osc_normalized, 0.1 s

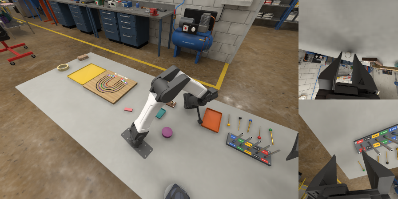R 398 -297 127, 5 2 -100, 3 100 3, 75. L 465 218 14, 42 56 -72, -80 61 1, 34. Camera -101 54 646, 51 46 -73, 68 -74 0

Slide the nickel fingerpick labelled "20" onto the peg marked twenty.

[0.000, 0.000, 0.000, 0.000, 0.000, 0.000, -1.00, 0.000, -0.001, -0.005, 0.000, 0.000, 0.000, 0.32]
